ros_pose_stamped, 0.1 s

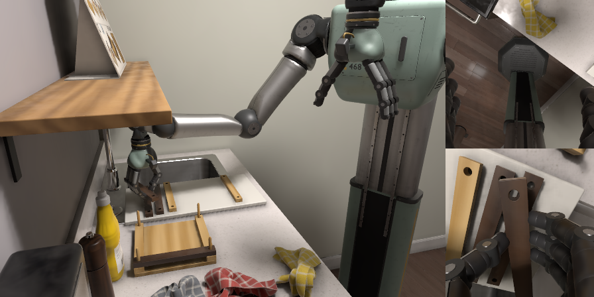R 578 -505 994, 1 0 -100, 100 -8 1, 18, tips 0 -19 144, 23 16 146, 0 16 147, -23 16 147. L 406 63 1327, 0 0 -100, 0 -100 0, 126, tips 0 76 145, 23 -74 147, 0 -74 147, -23 -74 147. Base. Camera 1057 343 1465, -66 -67 -33, -71 70 -1
right_pose: {position: {x: 0.5781, y: -0.5054, z: 0.9938}, orientation: {x: 0.734, y: 0.679, z: 0.001, w: 0.003}}
right_gripper: {position: 0.0178}
right_thumb: {thumb_x: 0.0000, thumb_y: -0.0195, thumb_z: 0.1440}
right_index: {index_x: 0.0230, index_y: 0.0161, index_z: 0.1461}
right_middle: {middle_x: 0.0000, middle_y: 0.0161, middle_z: 0.1465}
right_ring: {ring_x: -0.0230, ring_y: 0.0161, ring_z: 0.1466}
left_pose: {position: {x: 0.4059, y: 0.0625, z: 1.3270}, orientation: {x: -1.000, y: 0.000, z: 0.001, w: 0.001}}
left_gripper: {position: 0.1261}
left_thumb: {thumb_x: 0.0000, thumb_y: 0.0758, thumb_z: 0.1449}
left_index: {index_x: 0.0230, index_y: -0.0741, index_z: 0.1465}
left_middle: {middle_x: 0.0000, middle_y: -0.0741, middle_z: 0.1465}
left_ring: {ring_x: -0.0230, ring_y: -0.0741, ring_z: 0.1465}
base: {forward: 0.0000, left: 0.0000, turn_left: 0.000}

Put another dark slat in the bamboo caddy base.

right_pose: {position: {x: 0.5658, y: -0.4911, z: 1.0005}, orientation: {x: 0.679, y: 0.734, z: 0.001, w: -0.002}}
right_gripper: {position: 0.0032}
right_thumb: {thumb_x: 0.0000, thumb_y: 0.0075, thumb_z: 0.1311}
right_index: {index_x: 0.0230, index_y: 0.0029, index_z: 0.1407}
right_middle: {middle_x: 0.0000, middle_y: 0.0010, middle_z: 0.1406}
right_ring: {ring_x: -0.0230, ring_y: 0.0010, ring_z: 0.1407}
left_pose: {position: {x: 0.4061, y: 0.0623, z: 1.3269}, orientation: {x: -1.000, y: 0.000, z: 0.001, w: 0.001}}
base: {forward: -0.0001, left: 0.0002, turn_left: 0.000}
